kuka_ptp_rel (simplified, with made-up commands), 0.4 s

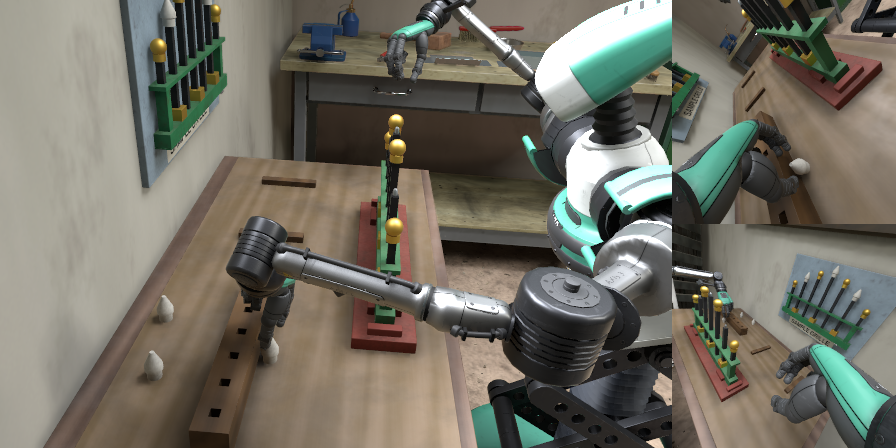R joints 126 98 -74 98 132 -84 -14, 426 -395 280, 2 43 -90, 84 49 24, 24, tips 15 27 124, 24 66 125, 6 66 125, -10 40 66, -21 39 60. L joints 110 53 -90 69 126 -80 -84, 618 272 71, 14 -1 -99, 8 100 0, 38, tips 15 -20 125, 24 -73 126, 6 -73 125, -10 -40 66, -21 -39 60. Torso joints 129. Base. Camera 497 935 615, 5 -88 -48, -100 -8 5

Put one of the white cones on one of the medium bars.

R: PTP_REL {A1 -0.05, A2 0.06, A3 -0.04, A4 0.03, A5 0.02, A6 0.04, A7 -0.08}
R: GRIP(24.4)
L: PTP_REL {A1 -1.39, A2 0.09, A3 0.08, A4 0.15, A5 -0.27, A6 1.05, A7 -0.71}
L: GRIP(37.4)
